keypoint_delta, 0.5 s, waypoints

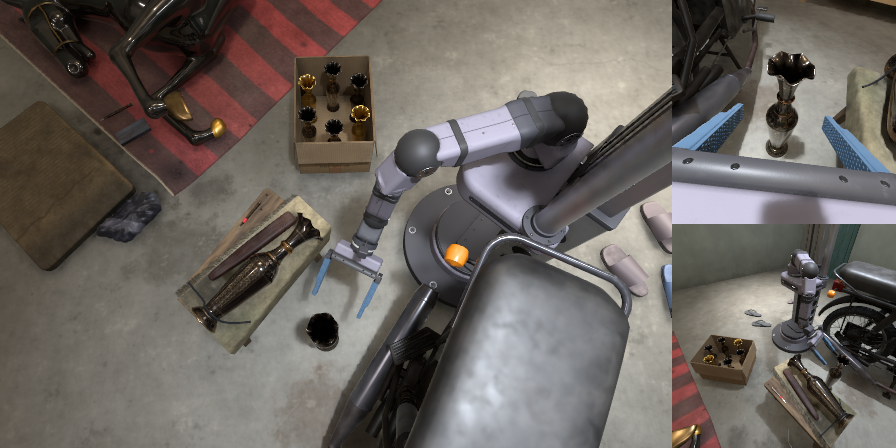R 2 1169 175, -37 57 -73, -89 1 46, 128. Camera 1517, 0 95 33, 100 0 0

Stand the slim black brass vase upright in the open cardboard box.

R474512453501502500501501500
